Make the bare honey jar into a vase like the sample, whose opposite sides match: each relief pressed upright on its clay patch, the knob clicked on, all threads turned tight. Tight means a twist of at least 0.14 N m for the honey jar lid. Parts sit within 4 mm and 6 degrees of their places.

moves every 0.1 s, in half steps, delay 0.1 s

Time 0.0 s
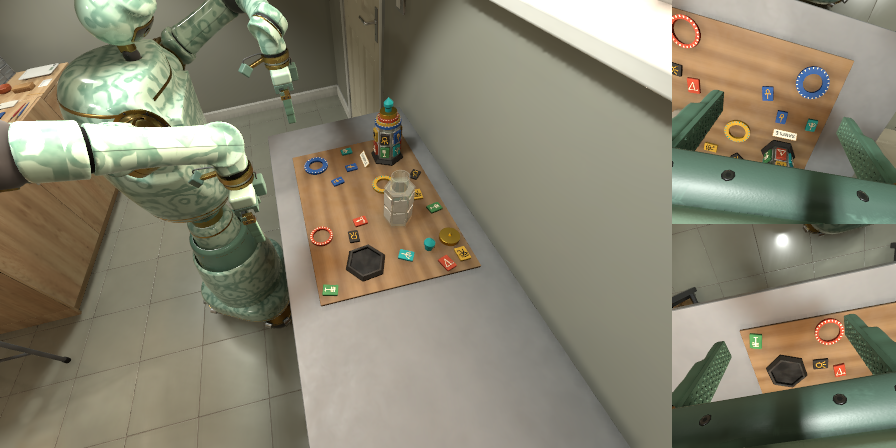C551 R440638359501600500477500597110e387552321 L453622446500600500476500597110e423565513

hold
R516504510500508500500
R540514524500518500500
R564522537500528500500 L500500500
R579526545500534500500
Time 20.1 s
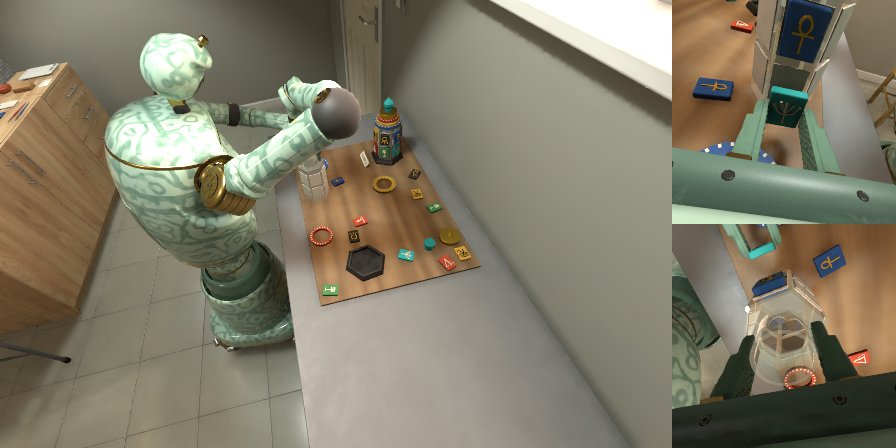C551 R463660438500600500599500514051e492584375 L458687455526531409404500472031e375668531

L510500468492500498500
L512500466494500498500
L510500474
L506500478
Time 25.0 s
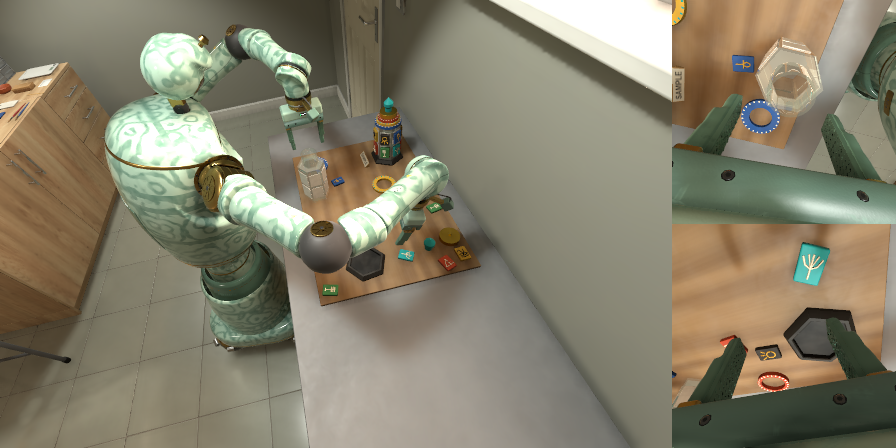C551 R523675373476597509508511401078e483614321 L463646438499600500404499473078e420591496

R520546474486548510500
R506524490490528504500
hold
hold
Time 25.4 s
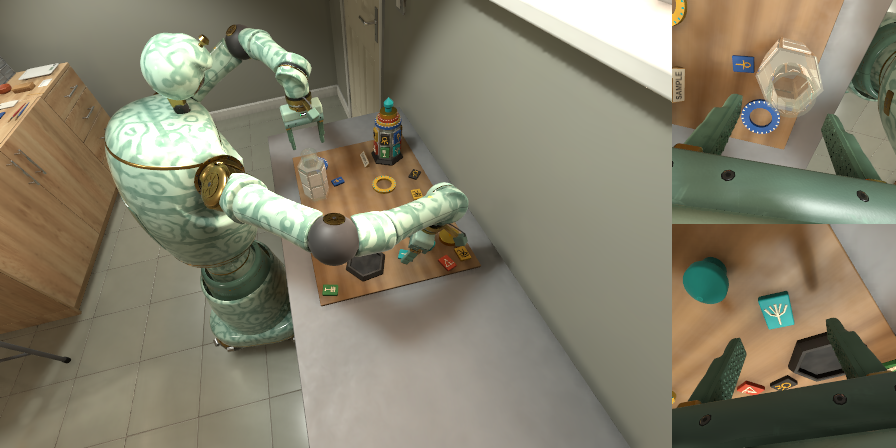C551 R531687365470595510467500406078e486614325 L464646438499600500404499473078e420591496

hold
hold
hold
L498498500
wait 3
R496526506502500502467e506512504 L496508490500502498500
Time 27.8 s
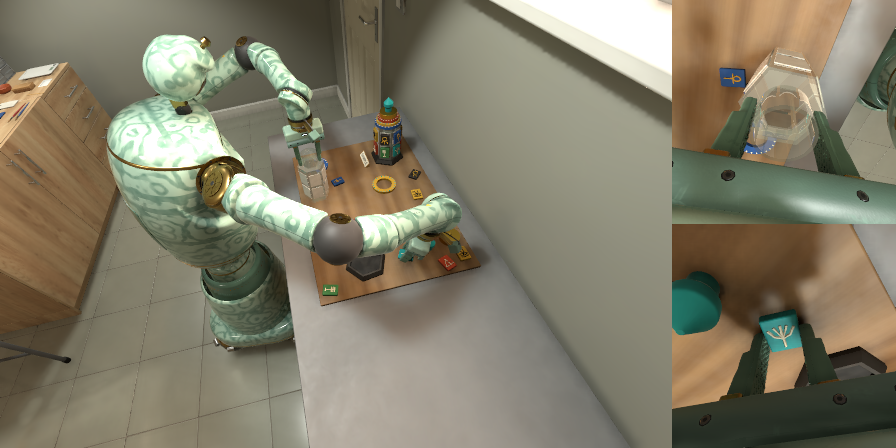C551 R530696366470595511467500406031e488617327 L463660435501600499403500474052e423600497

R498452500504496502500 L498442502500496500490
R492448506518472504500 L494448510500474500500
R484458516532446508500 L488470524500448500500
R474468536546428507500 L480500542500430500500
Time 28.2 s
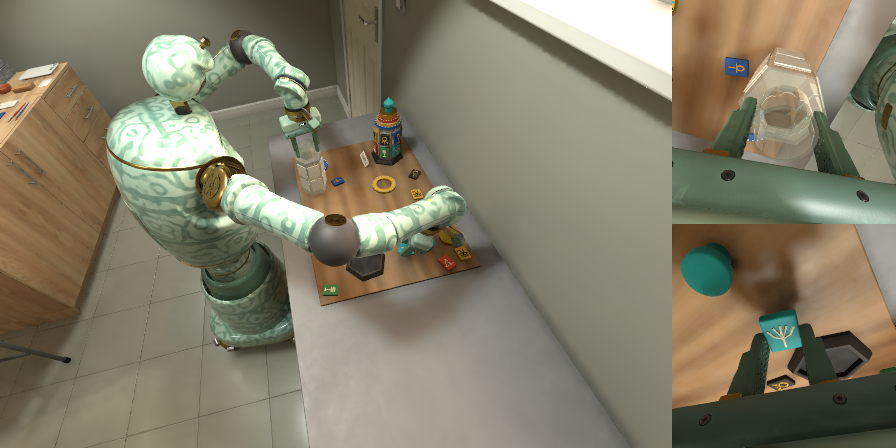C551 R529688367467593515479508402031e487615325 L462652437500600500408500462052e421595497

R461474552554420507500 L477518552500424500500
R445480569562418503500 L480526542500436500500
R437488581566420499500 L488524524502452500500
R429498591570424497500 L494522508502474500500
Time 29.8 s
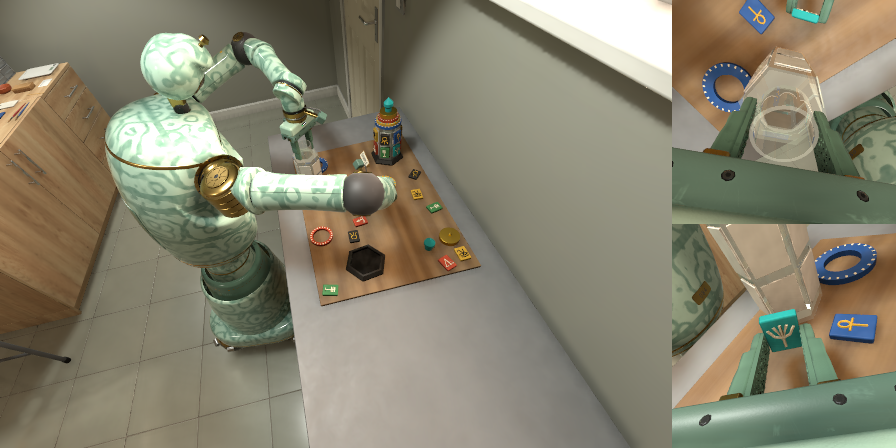C551 R475688434423535553560513579031e501618355 L458661447501600500442500418052e418600507

hold
hold
R500500498500500500500
R498500502502500500500
R490500516506500502500e504498524
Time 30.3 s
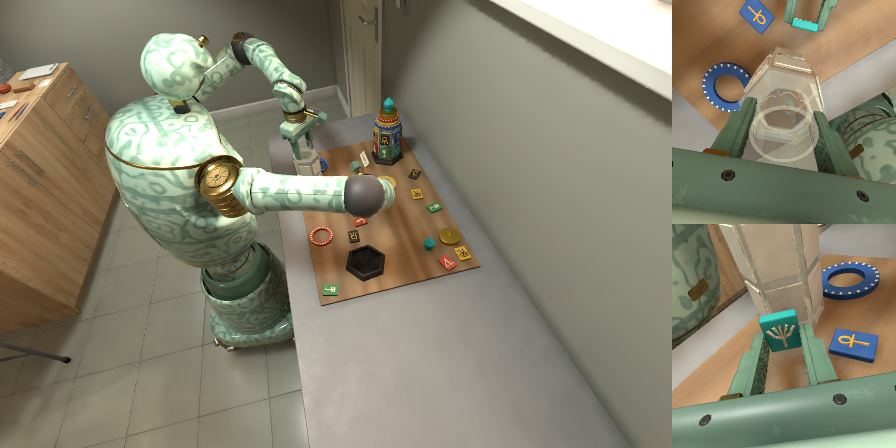C551 R473688435422531554557500582031e501620356 L458661447501600500442500418052e418600508

R482500530508500506500e507492544
R478498530e506496542
R478498520e502496520
R480498512e502500514
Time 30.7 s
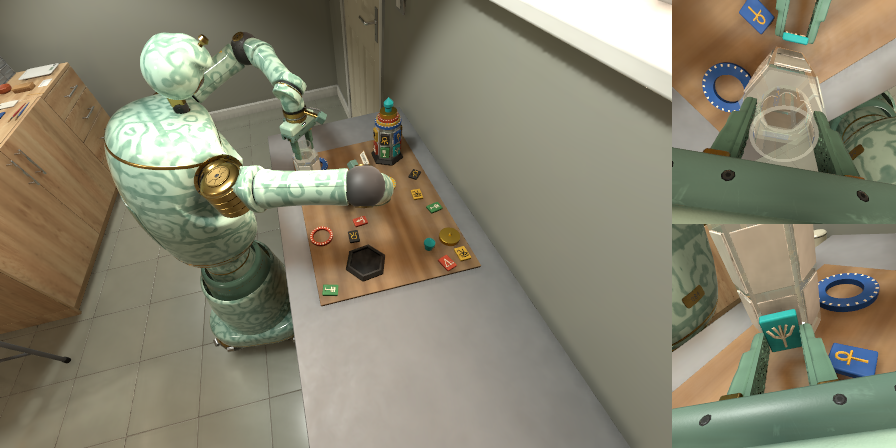C551 R471688439421527555557499582031e502620362 L458661447501600500442500418052e418600507

R484498510e500498508
R488500506e500500506
Re500500504
hold
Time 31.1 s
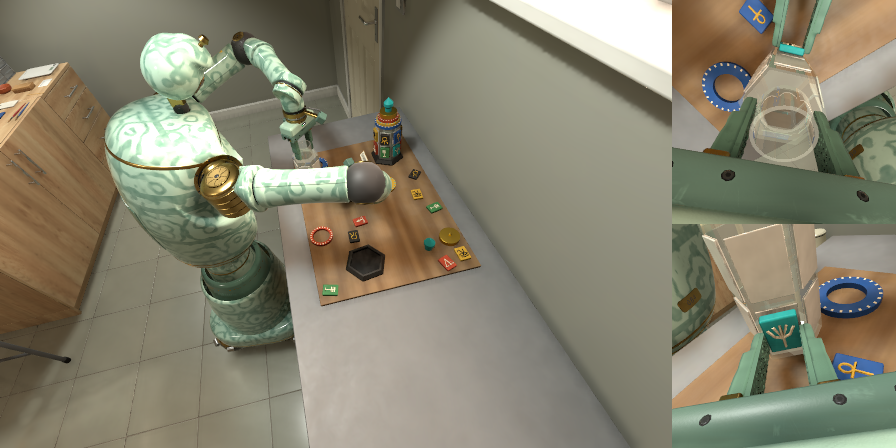C551 R468688442421527555557498582031e502619364 L458660446500600500443500418052e418600507

R490498504502500504500
hold
hold
R490498506502500502510
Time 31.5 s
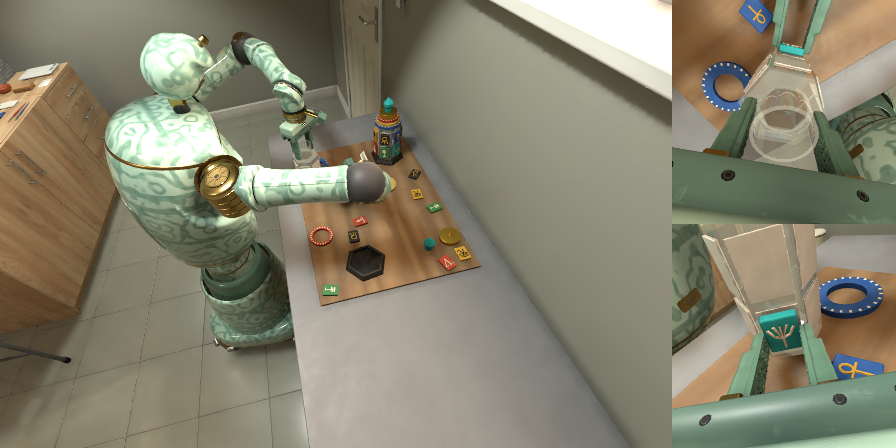C551 R468688442421527555557498582031e502619364 L458660446500600500443500418052e418600508

R490498506502500502507
R496500502
hold
hold
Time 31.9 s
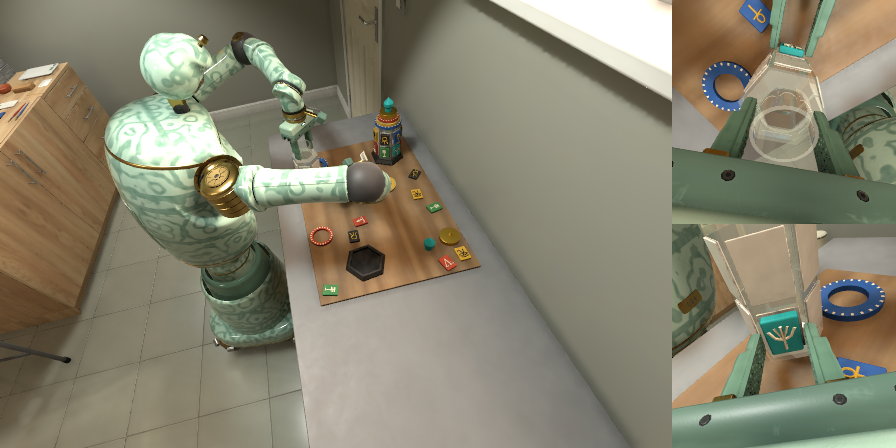C551 R467687442421526555557498582038e502619364 L457660447501600500443500418052e418600508

hold
hold
R522500484
R550498465496500498500 L502508498
R567486449480502486500 L500496498
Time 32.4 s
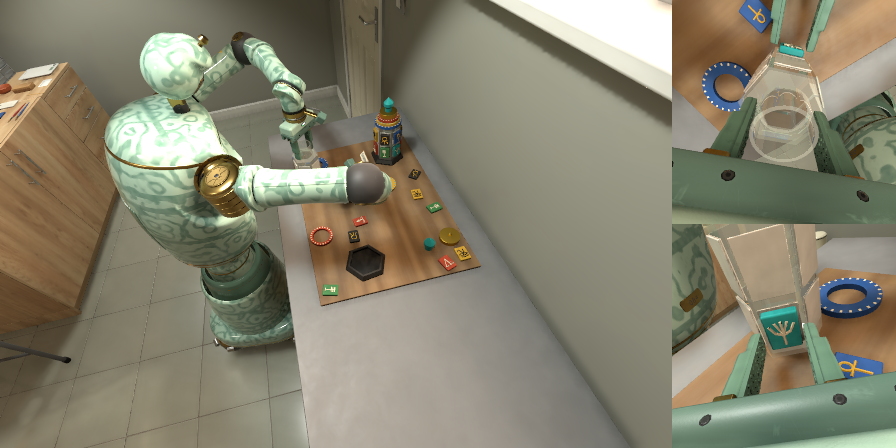C551 R470687440421526555557498582038e502619363 L458661447500600500442500418052e418600508

R573470441462502474500e484406478 L500486498502504500500
R583462427454504467500e472392474 L500484500500528500500
R593462415454506467500e468406466 L498488500500556500500
R599466407458506468500e468426468 L498494498500574500500
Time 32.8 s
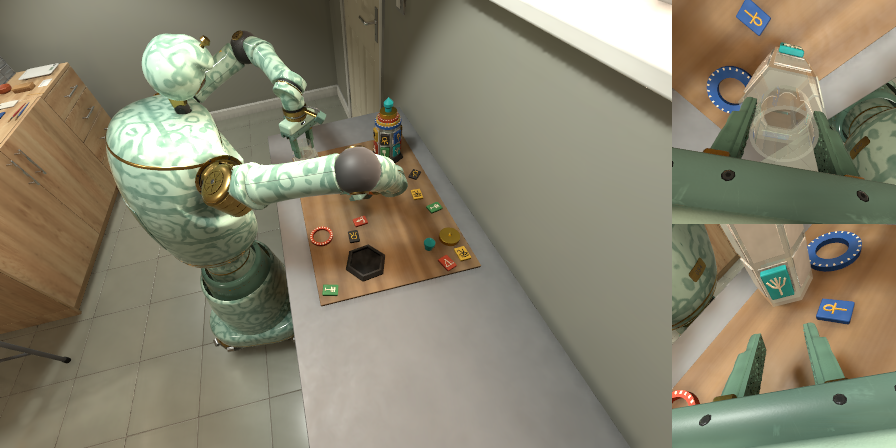C551 R486682427430553547560509580038e499604357 L458659447500600500432500427052e418599507

R601470403460506470500e472438484 L498500498500582500500
R601474403462506472500e476454484 L500498500500584500500
R601476403464506472500e480466486 L500496502500582500500
R601482399464508470500 L498496498500568502500
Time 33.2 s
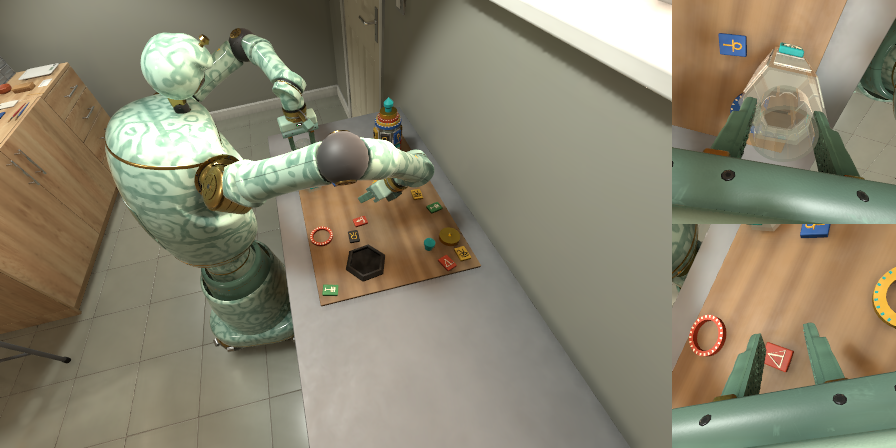C551 R507676407445577533567517572038e493591352 L458659447501600500403501478052e417597507

R603484397464508470500e488480498 L500498498500550502500
R605488397466508468500e494492496 L500502500500528500500
R605496395466508468500 L498508500
R605502393464510464500 L498512500
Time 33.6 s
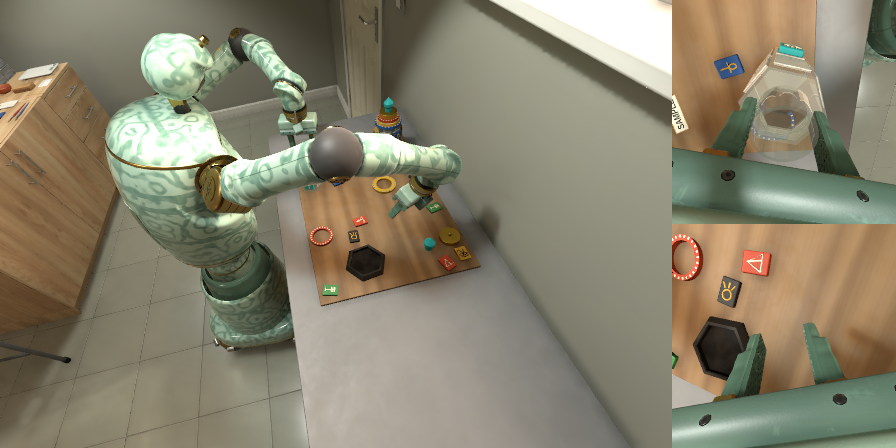C551 R526673389462591517574518565038e490588350 L458659446500600500400500508052e417596506

R603512393460512460500 L498512500
R601532397457514454500e508512506 L498512500
R595550403455516449500e512518508
R569558429461514452500e512516514
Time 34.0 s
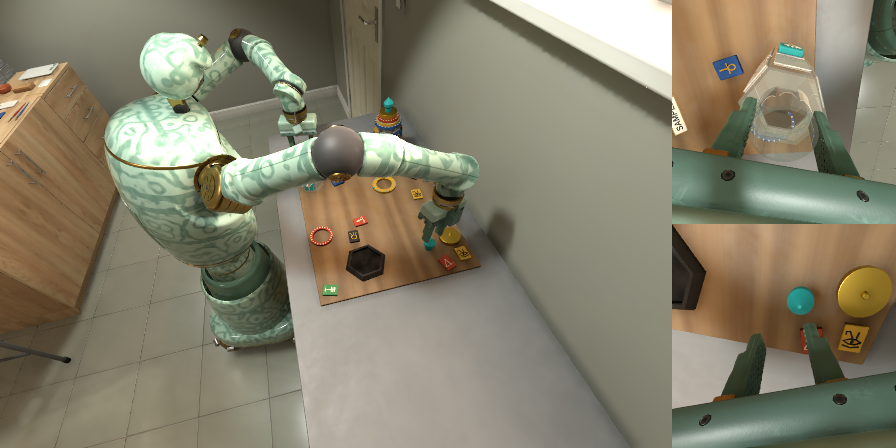C551 R547676367489599493584513553038e492589352 L458661446500600499400500509052e417597507

R540552460472510462500e512514518
R520532484484504478500e506508512
R508512494494502490500e502504502
R502500500
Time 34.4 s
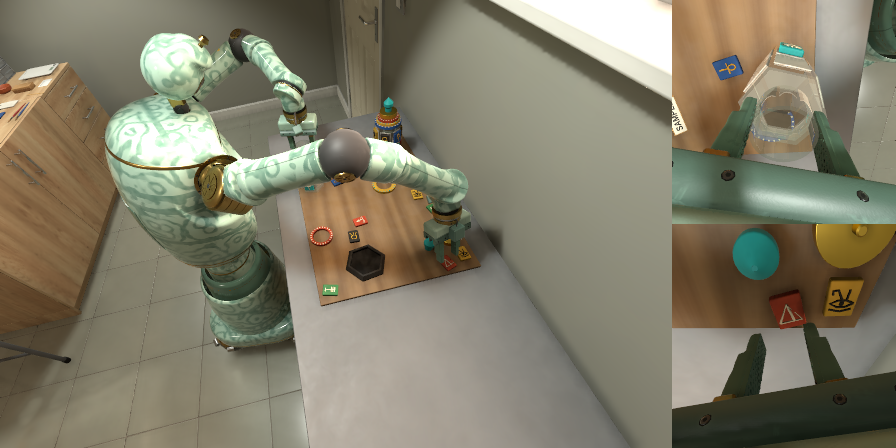C551 R557687357513595472590501544038e494592355 L458661446500600499400500509052e417597507

hold
R502504500500498500507
R506522502500494500500
R510540502498492498500
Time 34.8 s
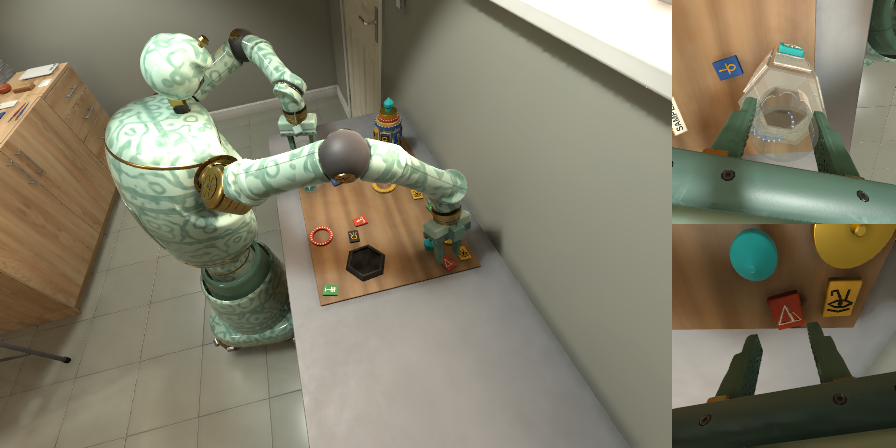C551 R557687357513595472590500544045e494592355 L458661446500600499400500509052e417597507

R508542500498494498500
R506530500
R502514498
R500504500
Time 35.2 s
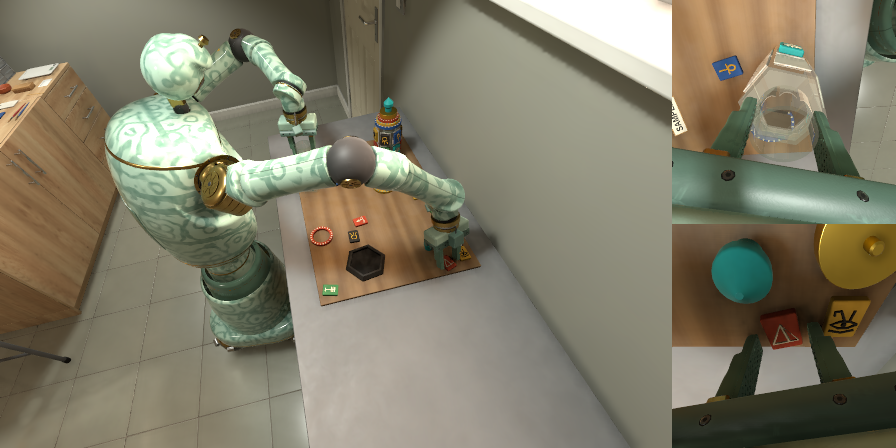C551 R559695357515595472588500548045e496597356 L458661446500600500400500509052e417597507

hold
hold
R500500500
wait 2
R502500502
hold
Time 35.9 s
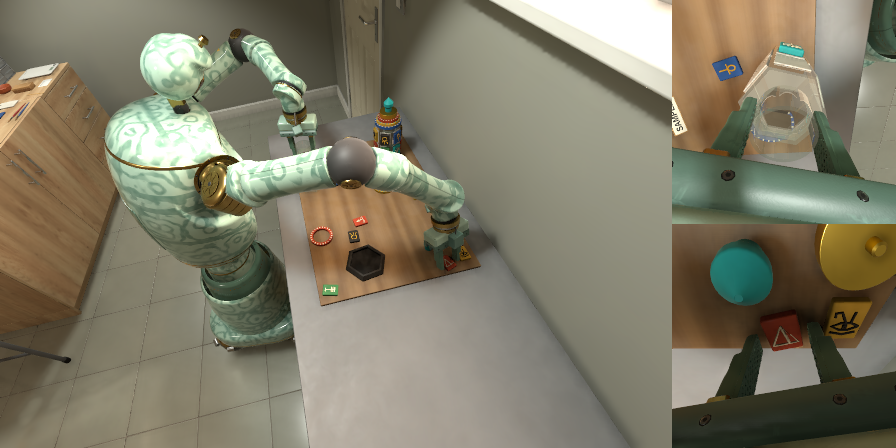C551 R559696357515595472588500548045e497598356 L458661446500600500400500509052e417597506

hold
R500500500
hold
R500500500500500500460
R500500500500500500460
R500498500500500500467
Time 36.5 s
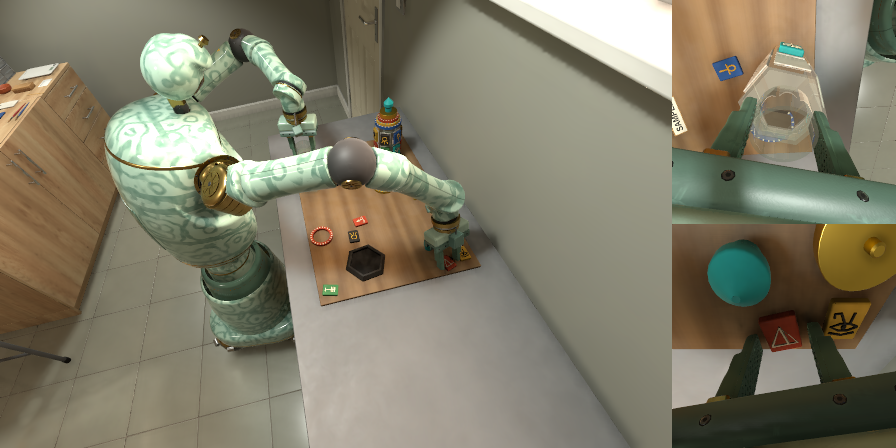C551 R559696357515595472588500548033e497598356 L458661446500600500400500509052e418597506

hold
R500486502
R500462502
R482446498506498510500
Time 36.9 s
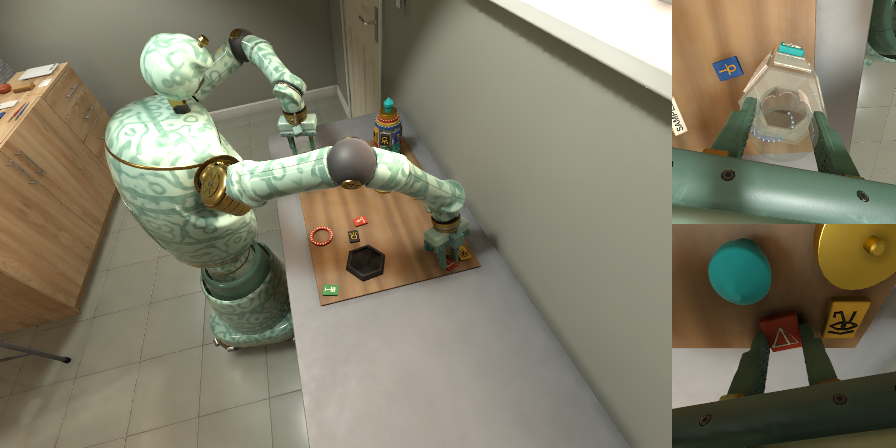C551 R559695357515595472588500548031e496598356 L458661446500600500400500509052e418597506

R448442495518494526500
R414450503528490538500
R390460525532488542500
R379470549534488542500
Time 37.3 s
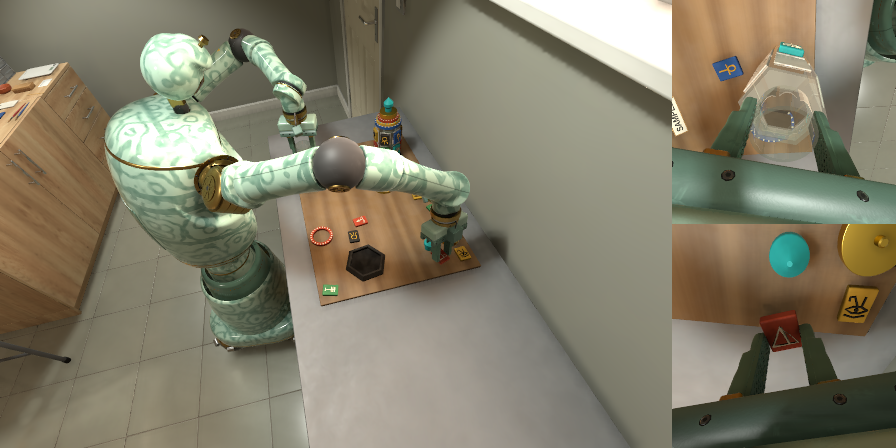C551 R550684357503599484585506552031e490591346 L458661446500600500400500509052e417597506

R379480563532490540500
R385490573530490538500
R389496581530490534500
R393500585530492532500
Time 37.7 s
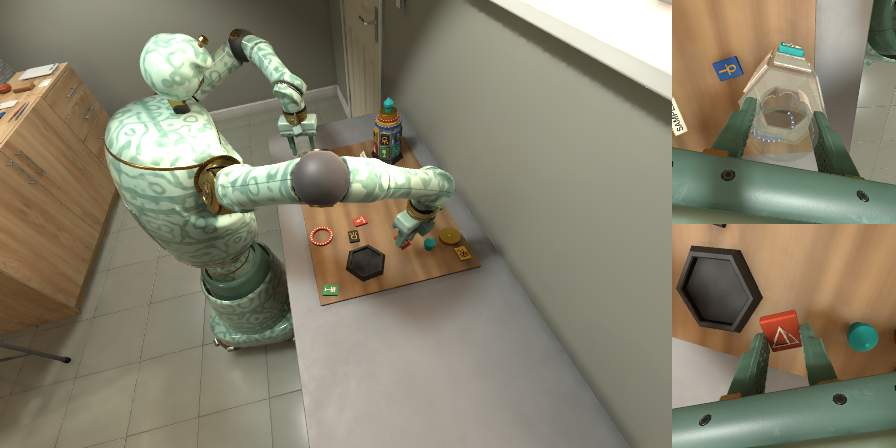C551 R525679368476597505577515562031e484588336 L458661446500600500400500509052e417597506

R397504589528492530500
R401508593528492528500e510530490
R405510595530494528500e516534498 L500510504
R411510599530494528500
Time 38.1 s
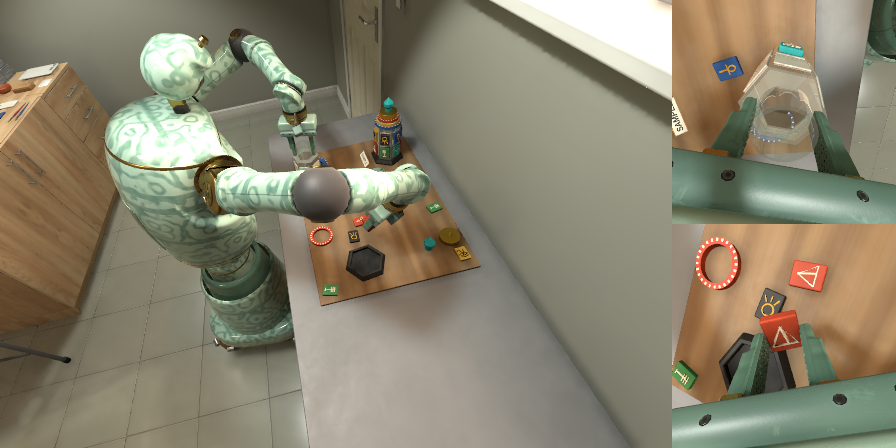C551 R507680384459589520570517569031e484593332 L458661446500600500400500509052e418597506

R415512601532494528500
R419516605532496528500
R425518607534496528500
R433518611538496530500
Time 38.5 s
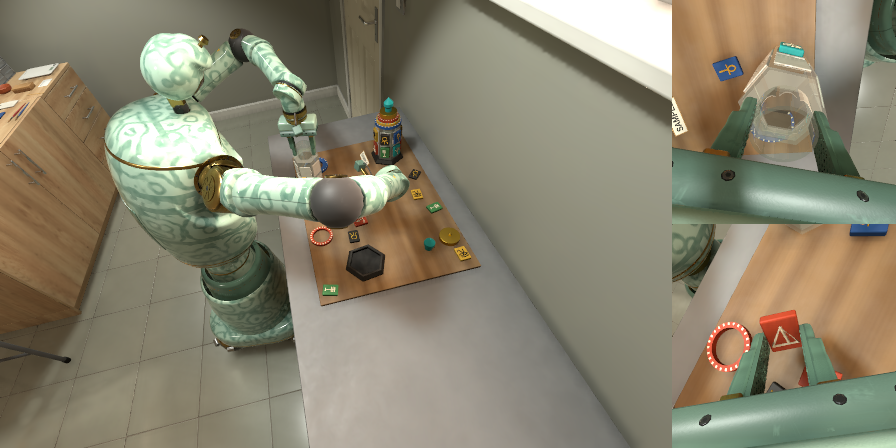C551 R486683407440571536563514577031e490602336 L458661446500600500400500509052e418597506

R445518615542498532500e543570570
R463518604540498532500e537564576
R481514586536500528500e529558578
R497510556526502518500e517540554
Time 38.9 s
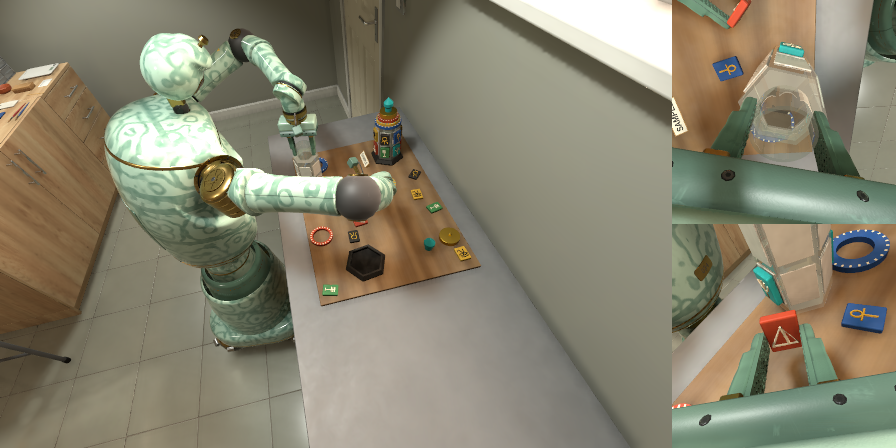C551 R475686427426548548558507581031e499615351 L458661446500600500400500509052e418597506

R500504526514502508500e506520524
R500502508
hold
hold
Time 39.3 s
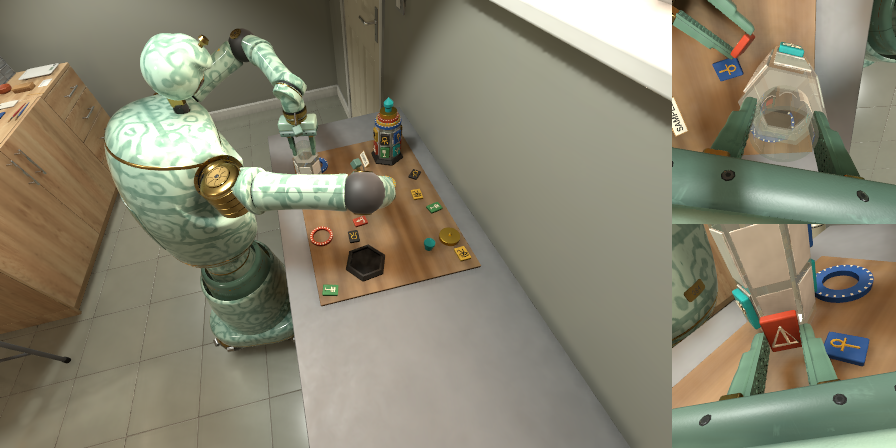C551 R474687437422531554557500582031e501620357 L458661446500600500400500509052e417597506

hold
R486502508504500504500e502498514
R474502516506500508500e504498528
R472500518504500506500e504498526
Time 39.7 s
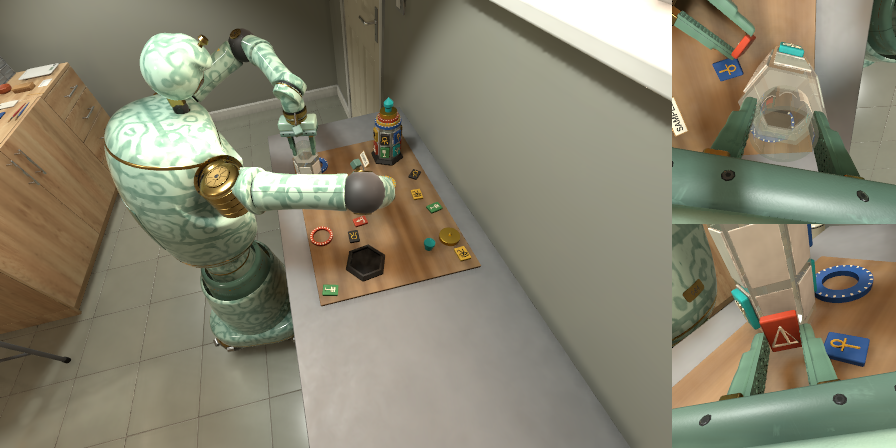C551 R473687438422530555557500582031e502620359 L458661446500600500400500509052e417597506

R476500516502500502500e502498516
R480498514e502500514
R484500512
R488500508
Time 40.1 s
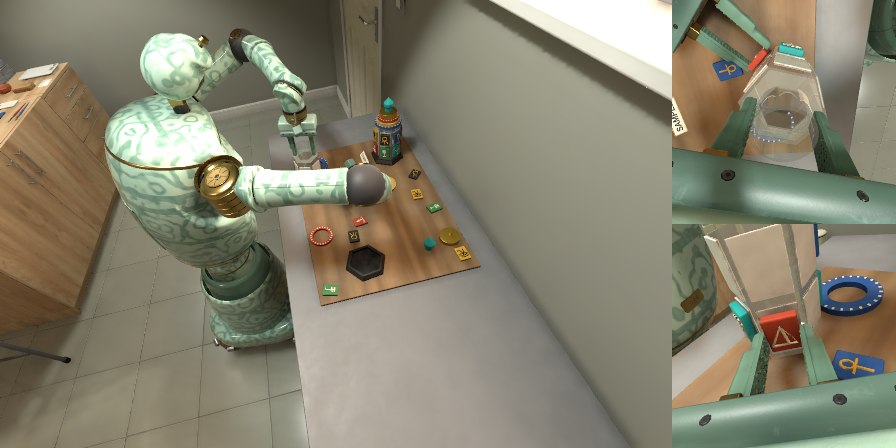C551 R468688441421527555557499582031e502619363 L458661446500600500400500509052e417597506

hold
hold
R490500506500500502510
R490500506500500502507
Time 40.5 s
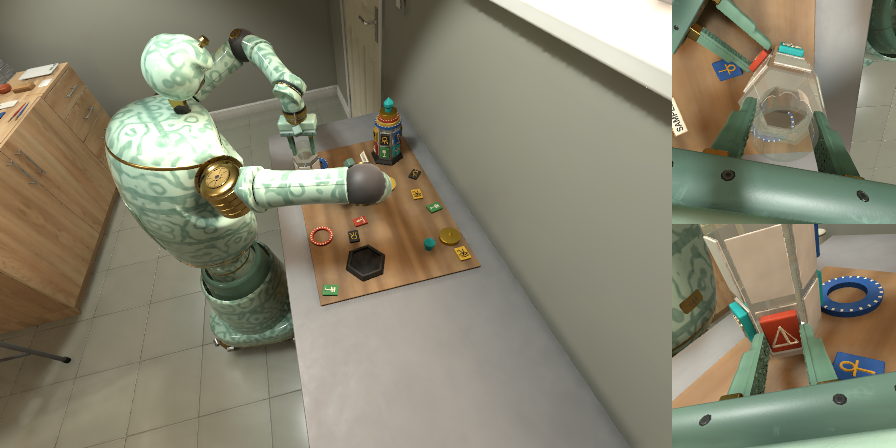C551 R468687441421527555557499582031e502619363 L458661446500600500400500509052e417597507

hold
hold
hold
hold
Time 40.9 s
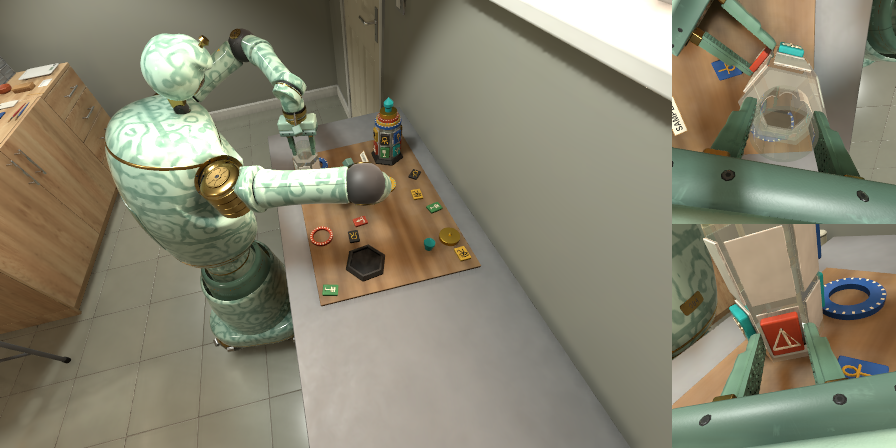C551 R467687442421526555557500582038e502619363 L457661446500600500400500509052e417597507

R524500486
R548502469496502500500
R552502465472510508500
R542502476446520519500
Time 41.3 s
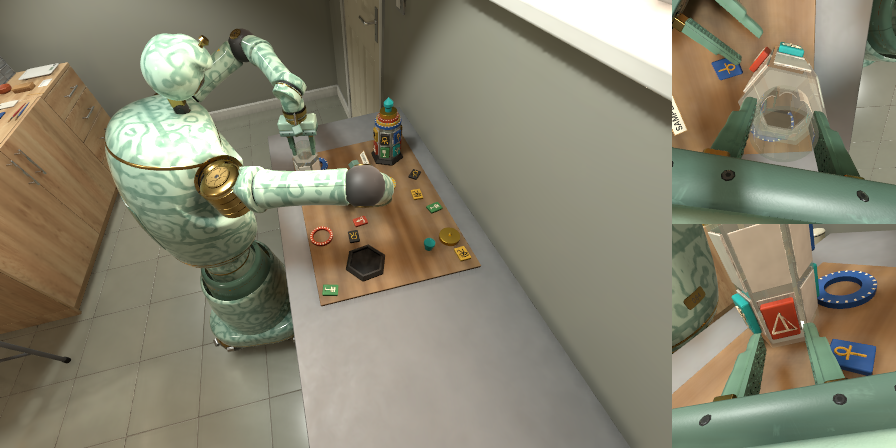C551 R472688439421527556558500582038e502619361 L458661446500600500400500509052e417597506

R546500481426532525500
R554498481418538527500
R562494481418544529500e490446510
R568492483420548529500e492466498
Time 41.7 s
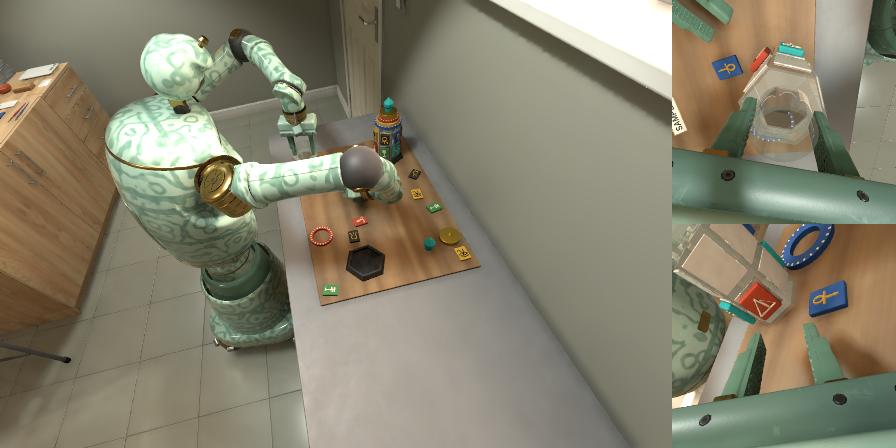C551 R483687434428543555569551551038e501609364 L458661446500600500400500509052e417597507

R574492483422552527500e492476486
R578490483424554527500e496484488
R582488485428560527500e494484490
R586486487430564525500e496486498
